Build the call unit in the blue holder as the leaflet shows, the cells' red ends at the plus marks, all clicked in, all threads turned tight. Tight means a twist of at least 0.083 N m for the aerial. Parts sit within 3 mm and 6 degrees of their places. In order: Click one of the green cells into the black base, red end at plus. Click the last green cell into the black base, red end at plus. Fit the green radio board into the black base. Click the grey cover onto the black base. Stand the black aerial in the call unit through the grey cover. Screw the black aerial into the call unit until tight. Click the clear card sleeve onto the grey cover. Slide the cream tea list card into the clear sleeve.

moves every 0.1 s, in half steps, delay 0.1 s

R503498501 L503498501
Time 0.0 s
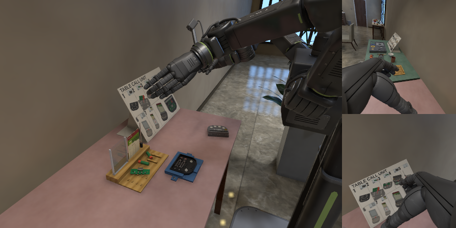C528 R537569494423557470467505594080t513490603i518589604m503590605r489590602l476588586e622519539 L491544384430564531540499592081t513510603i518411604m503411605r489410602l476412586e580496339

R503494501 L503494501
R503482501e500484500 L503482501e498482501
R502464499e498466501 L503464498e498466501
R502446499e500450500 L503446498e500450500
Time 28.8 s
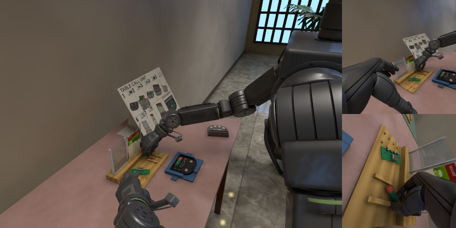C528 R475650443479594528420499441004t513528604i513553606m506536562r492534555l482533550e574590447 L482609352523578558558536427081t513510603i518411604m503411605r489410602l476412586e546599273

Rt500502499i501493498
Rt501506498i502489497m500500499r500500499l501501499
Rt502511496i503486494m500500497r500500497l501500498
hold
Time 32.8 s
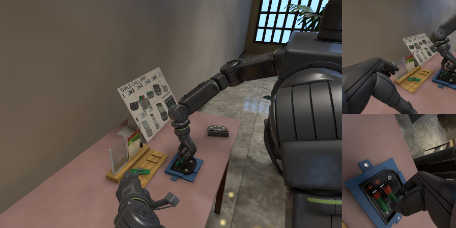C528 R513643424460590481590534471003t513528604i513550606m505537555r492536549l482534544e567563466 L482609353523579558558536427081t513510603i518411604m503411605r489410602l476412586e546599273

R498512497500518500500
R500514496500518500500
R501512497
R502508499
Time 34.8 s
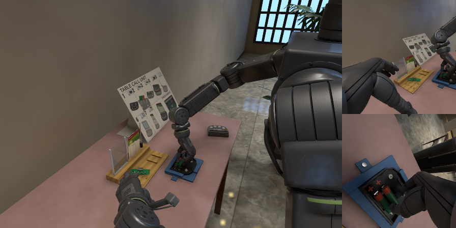C528 R512646423459590485587533463007t513524605i513551605m505537555r492536549l482534545e567565465 L482609353523578558558536427081t513510603i518411604m503411605r489410602l476412586e546599273

Rt500501500i499506501
R502498499i499507501
R502494499
R502488499i499506501
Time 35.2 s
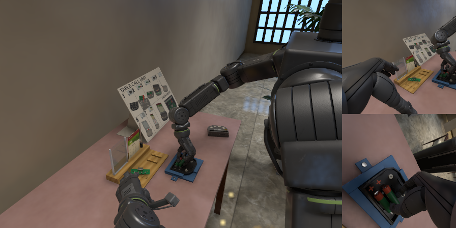C528 R512646423459590485587533463008t513525604i513554605m505537555r492536549l482534545e567565465 L482609353523578558558536427081t513510603i518411604m503411605r489410602l476412586e546599273

R502480499i500501500m500500502r500500502l500500501
R503480501t500499500i501498500m500499503r500500503l500499503
Rm500498504r500499505
Rm500499503r500498503l501499503
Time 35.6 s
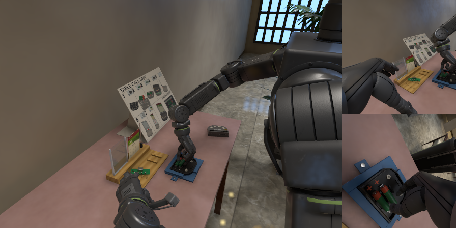C528 R512643423459590485587533463009t513525604i513557606m505536557r492535551l482533547e568564466 L482609353523578558558536427081t513510603i518411604m503411605r489410602l476412586e546599273

Ri500498500m500500502r500499503
R502498499m500500502
Rm500500502l500500501
R502498499501502497500t500503500i500496500m500501503l500500501
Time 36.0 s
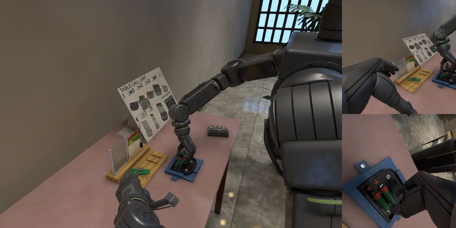C528 R512643424459590485587533463008t513524604i513555606m505535560r492534555l482533549e568564466 L482609353523578558558536427081t513510603i518411604m503411605r489410602l476412586e546599273

R501496502504512484500t499505500i500493500e476494491
R499496503506526467500e453482483
R497494506509536456500t500505500i501495499e435472475
R496494509508540449500t500502500i500497499e428470467
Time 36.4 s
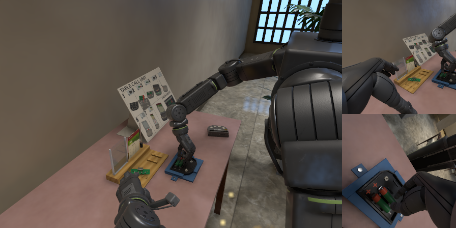C528 R512643424468594490587525457002t512528605i513549606m505536563r492534555l482533550e565563465 L482609353523579558558536427081t513510603i518411604m503411605r489410602l476412586e546599273

R496492509510540448500t501505499i501493498m500500499e427472461
R496494509509538451500t500502500i500499500e432478458
R499504505508528466500t500503499i500498499e450488464
R500514504t501507498i501495498m500500498r500500499l500501499
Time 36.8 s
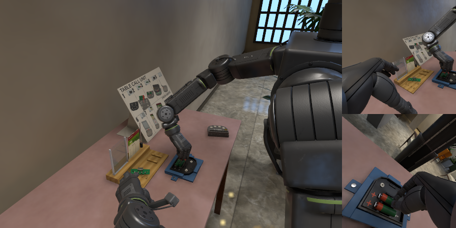C528 R512642426495600499579503438000t513532604i514544605m505536562r492534555l482533550e553558459 L482609353523578558558536427081t513510603i518411604m503411605r489410602l476412586e546599273

R501522502t500500501i500502501m500500501r500499500l500500501e482504480
R503524501t500499501m500500501l500500501e487506485
R503520501500500500500r500500501e490506487
R503520501e493510488
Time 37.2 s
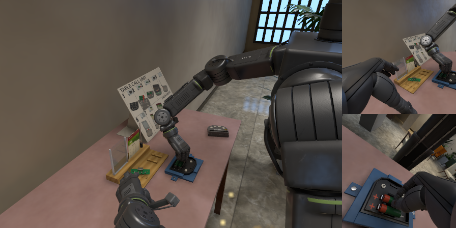C528 R512645426500600500576500435000t513533605i514546605m505536562r492533555l482533550e549558456 L482609353523578558558536427081t513510603i518411604m503411605r489410602l476412586e546599273

R501518502i499501500
R500516500t500499500
hold
hold
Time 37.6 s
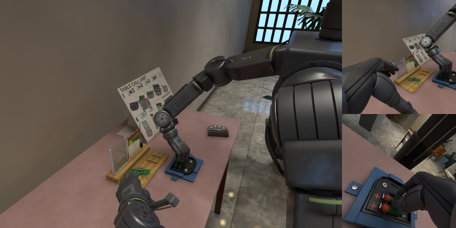C528 R512647426501600500576500435000t512533604i513548606m505536562r492534556l482533550e548558454 L482609352523578558558536427081t513510603i518411604m503411605r489410602l476412586e546599273

Rt500498500
Ri500499500
hold
hold
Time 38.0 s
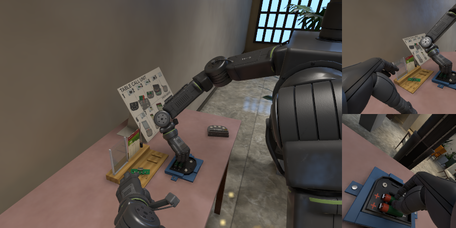C528 R512647426501600500576500435000t512532604i513548606m505536562r492534556l482533550e548559454 L482609353523578558558536427081t513510603i518411604m503411605r489410602l476412586e546599273

R500486500501512502500t501492501i499506500
R496464498504524502500t501484500i499513499
R487452494508544502500t501478499i499518498
R477450488511560503500t500483499i500512499e518462531
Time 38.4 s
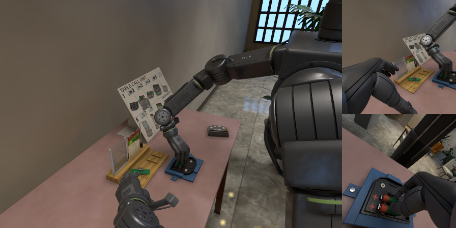C528 R512644426500600502570501429010t513523605i513555605m505536563r492534556l482533550e549557456 L481610353523578558558536427081t513510603i518411604m503411605r489410602l476412586e546599273

R468460484512570505500t499495500i500505500e514468524
R460470479511574507500t499502501i500499501e511472519
R455478477512574509500t500504501e508478514
R452484477510574510500t500503500e503478510
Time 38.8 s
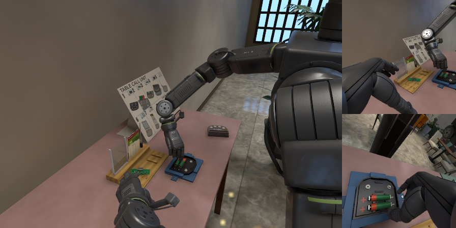C528 R506638424500600509538509408023t513514604i513563605m505536563r492534556l482533550e552552461 L482609353523578558558536427081t513510603i518411604m503411605r489410602l476412586e547599273

R450488478511574512500
R450490478510574513500t500501500
R452490477511574515500
R451490475510572517500
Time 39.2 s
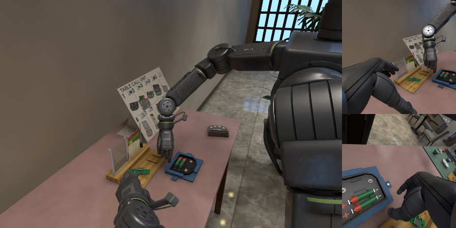C528 R497636420499599516496516401021t513516604i513563605m505536562r492534556l482533550e552548462 L482609353523578558558536427081t513510603i518411604m503411605r489410602l476412586e546599273

R451490475513572518500e469454483
R451490475511572519500e466460476
R451490475509572520500e475482480
R453490474507572521500e483510482
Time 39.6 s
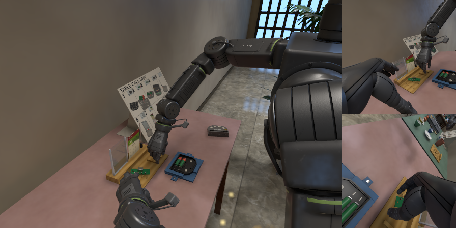C528 R489635417498597525455521413021t513516605i513563605m505536562r492534556l482533550e547541460 L482609353523579558558536427081t513510603i518411604m503411605r489410602l476412586e546599273

R451490475508572523500e496538489
R449488476510572526500e498558485
R446488478511574528500e496568477
R447490480511574531500e486568464
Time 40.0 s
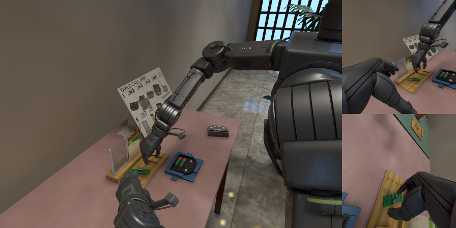C528 R481633413497595531423518439021t513516605i513563605m505536562r492534556l482533550e545545457 L482609353523578558558536427081t513510603i518411604m503411605r489410602l476412586e546599273

R449498483511574531500
R452508488511572531500
R463524500511568531500
R478536510510560529500
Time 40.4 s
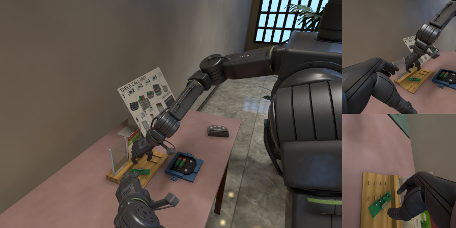C528 R472633410496593537403505476021t513516605i513563605m505536562r492534556l482533550e543555450 L482609353523578558558536427081t513510603i518411604m503411605r489410602l476412586e546599273

R494532513507542521500
hold
hold
hold
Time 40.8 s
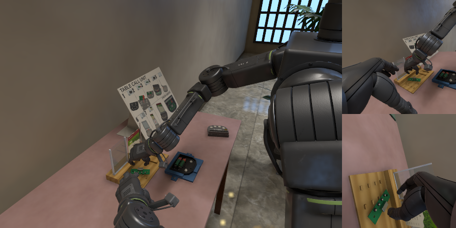C528 R470638411495591541400495498021t513516605i513563605m505536562r492534556l482533550e542564444 L482609352523578558558536427081t513510603i518411604m503411605r489410602l476412586e546599273

hold
hold
hold
R504500502
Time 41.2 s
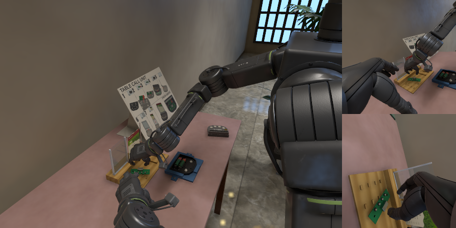C528 R470638412495591542400495499021t513516605i513563605m505536562r492534556l482533550e542565444 L482609352523578558558536427081t513510603i518411604m503411605r489410602l476412586e546599273

hold
R502500503
hold
hold
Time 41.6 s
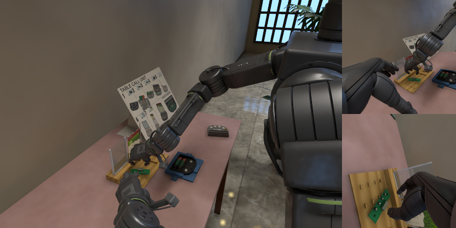C528 R470638412495591542400495499021t513516605i513563605m505536562r492534556l482533550e542565444 L482609353523578558558536427081t513510603i518411604m503411605r489410602l476412586e546599273

hold
R502522512497500499500
R502544524496500500500e507516496
R502556529e508520493
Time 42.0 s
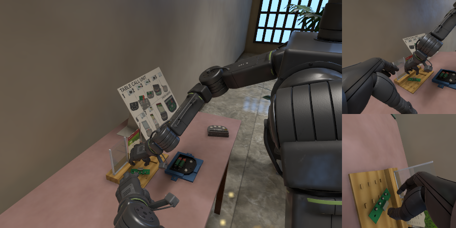C528 R470640413495591541400495499021t513516605i513563605m505536562r492534556l482533550e542565444 L482609352523578558558536427081t513510603i518411604m503411605r489410602l476412586e546599273

R502550524
R503538517
R501526511
R501514506
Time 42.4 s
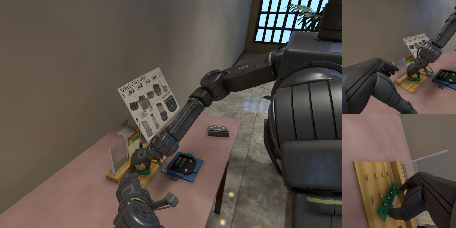C528 R470648417495592540400495499021t513516605i513563605m505536562r492534556l482533550e544568442 L482609353523578558558536427081t513510603i518411604m503411605r489410602l476412586e546599273

hold
hold
hold
hold
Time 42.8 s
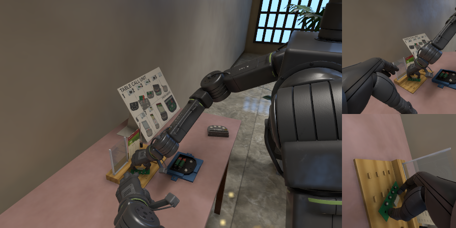C528 R469649417495591540400495499021t512516604i512563605m505536562r492534556l482533550e544569442 L482609352523578558558536427081t513510603i518411604m503411605r489410602l476412586e546599273

hold
hold
Rt502500500
hold
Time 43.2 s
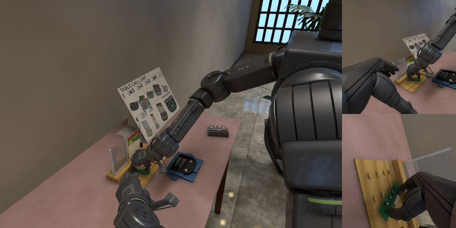C528 R469649417495592540400495499021t512516604i512563605m505536562r492534556l482533550e544569442 L482609352523578558558536427081t513510603i518411604m503411605r489410602l476412586e546599273

hold
Rt502501500i501499500
Rt501505500i500495500
hold
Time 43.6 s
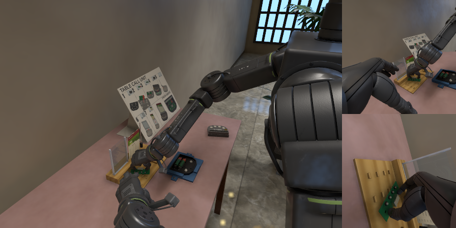C528 R469649417495591540400495499021t512516604i513563605m505536562r492534556l482533550e544569442 L482609352523578558558536427081t513510603i518411604m503411605r489410602l476412586e546599273

Ri500495500
Rt501505500i500494500
Rt501505500i500494500
Rt501506500i501494500
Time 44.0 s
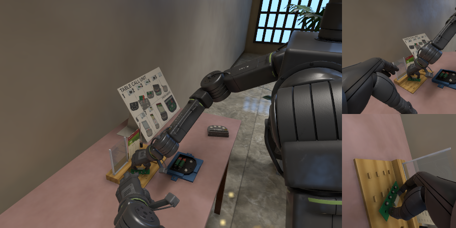C528 R469649417495591540400495499015t511519605i512558606m505536562r492534556l482533550e544569442 L482609352523578558558536427081t513510603i518411604m503411605r489410602l476412586e546599273

Rt501505500i500499500
Rt501505500
Rt502506500
Rt502506500
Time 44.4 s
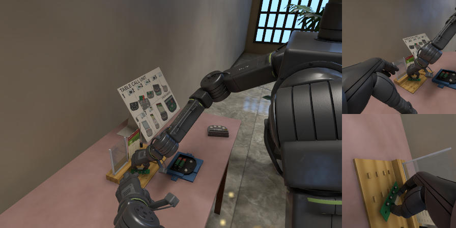C528 R469649417495591540400495499010t511524605i512557606m505536562r492534556l482533550e544569442 L482609353523578558558536427081t513510603i518411604m503411605r489410602l476412586e546599273

Rt502504500
Rt502506498i501490498m500500499r500500499l500500499
Rt503513495i503483495m500500498r500500497l500500498
Rt504520493i504477492m500500497l501500498
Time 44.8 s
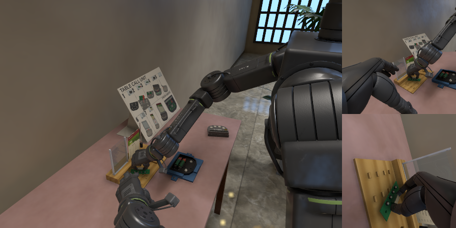C528 R469649417495591540400495499008t511526605i512556606m505536562r492534555l482533550e544569442 L482609352523578558558536427081t513510603i518411604m503411605r489410602l476412586e546599273

R503500501i504479492m500500497l501500498
Rm500500497r500500498l501500498
Rt503519493m500500497r500500498
Rr500500498l500500498
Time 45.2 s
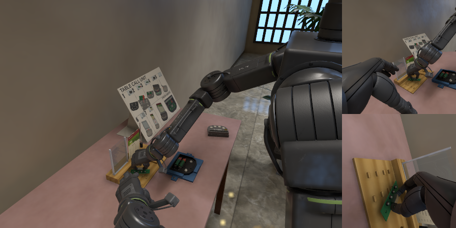C528 R469649417495591540400495499007t511526604i514555606m505536558r492534552l483533547e544569442 L482609353523578558558536427081t513510603i518411604m503411605r489410602l476412586e546599273

Rm500500497r500500498l500500498
hold
R504494500500498500500t503519493m500500497r500500498l500500498
R509470500500492500500
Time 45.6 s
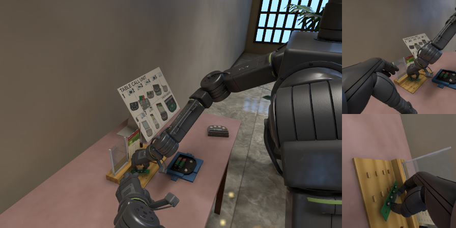C528 R469649417495591540400495499007t511526604i514555606m505537555r492534550l482533545e544569442 L482609353523578558558536427081t513510603i518411604m503411605r489410602l476412586e546599273

R520448502502480499500
R551438508503462498500t503516495i501484495m500501499r499501498l500501499
R585446511505446497500t503515495m500501499e552440595
R612460514506436499500t503517494i501482494e571442600
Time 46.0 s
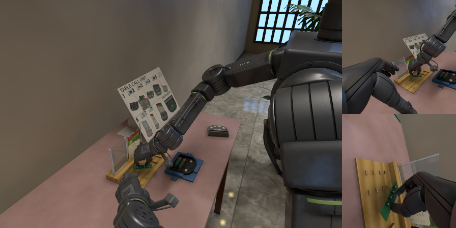C528 R473642418490591540401495485007t512526604i514555606m505537553r492534548l482533544e546565448 L481610352523578558558536427081t513510603i518411604m503411605r489410602l476412586e547599273

R625474516506430499500t503519493i502480493r500501499l500501499
R630484518508430498500
R632488517509428500500r500501499
R632488517507428501500r500501500l500501500
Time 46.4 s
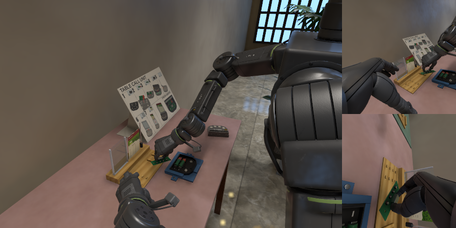C528 R493637420475589537414497449007t512526604i512555606m505537553r492535547l482535543e559556464 L482609353523578558558536427081t513510603i518411604m503411605r489410602l476412586e547599273

R627492517505430501500
R620504517505432501500
R600520514505438501500
R568538510504452502500
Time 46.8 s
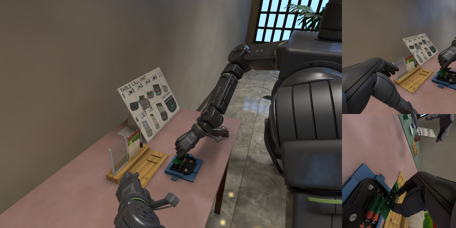C528 R512636423460587528441499420007t512526604i512555606m505537553r492536547l482535543e576551474 L482609353523578558558536427081t513510603i518411604m503411605r489410602l476412586e546599273

R538546506503468501500
R515536503502482499500t501516495i503483495
Rt501510497i502489497
Rt500509497i501490497
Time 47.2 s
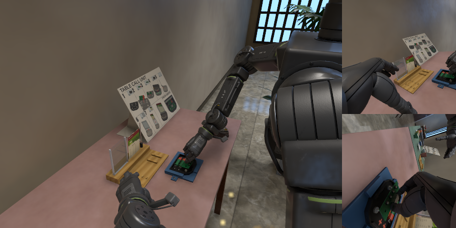C528 R518643424455587522456500410007t512526604i513555606m505537553r492536547l482535543e583553476 L482609353523579558558536427081t513510603i518411604m503411605r489410602l476412586e546599273

Rt501509498
Ri501490497
hold
hold
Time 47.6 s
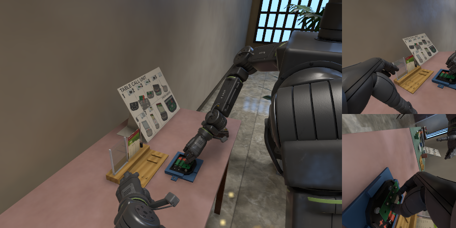C528 R518643424455587521457500410008t512525605i512555605m505537553r492536547l482535543e583553476 L482609353523579558558536427081t513510603i518411604m503411605r489410602l476412586e546599273

hold
R499498498
hold
hold
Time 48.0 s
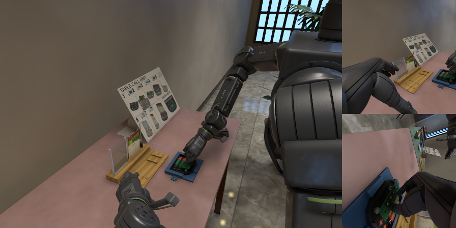C528 R518643424455587521457500410008t512525605i512555605m505537553r492536547l482535543e583553476 L482609353523579558558536427081t513510603i518411604m503411605r489410602l476412586e546599273

hold
R502504496503498514500
R505510497507496524500
R508514498507496524500t501511496i502490497
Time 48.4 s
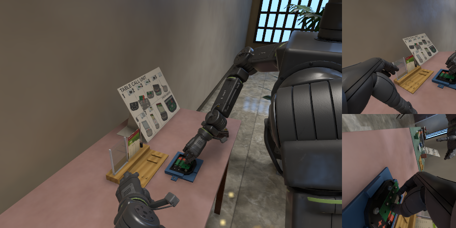C528 R518643423452585522457499409008t512525605i512555605m505537553r492536547l482535543e583554475 L482609353523578558558536427081t513510603i518411604m503411605r489410602l476412586e546599273

R507512501t501513496i502488497
R503510501t501511496i502490497
R500510500t500510497
R500510500
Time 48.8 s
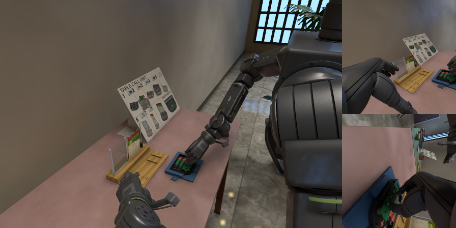C528 R518645423445580523459498409008t511525604i513555606m505537553r492536547l482535543e590560474 L482609353523579558558536427081t513510603i518411604m503411605r489410602l476412586e546599273

R502510499t501510498
R503508498
R503508498
R502506499t503511497
